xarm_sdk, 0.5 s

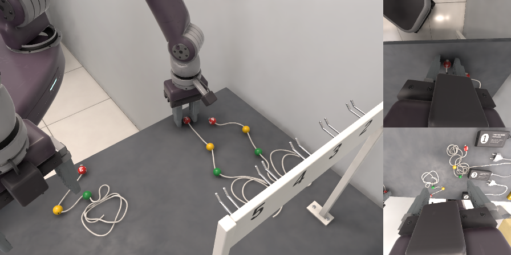R 315 -273 221, 0 0 -100, -50 -86 0, 94. L 451 125 15, 0 0 -100, 84 55 0, 34. Camera 535 -447 602, -8 68 -73, 99 14 2
right.set_servo_cartesian([314.6, -273.4, 221.0, -179.8, -0.1, -30.1])
right.set_gripper_position(850)
left.set_servo_cartesian([451.2, 124.7, 15.0, -180.0, 0.0, 123.2])
left.set_gripper_position(304)

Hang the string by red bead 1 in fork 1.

right.set_servo_cartesian([314.8, -273.4, 220.9, -179.8, 0.0, -30.1])
left.set_servo_cartesian([451.2, 125.1, 13.9, -180.0, 0.0, 123.3])
left.set_gripper_position(277)
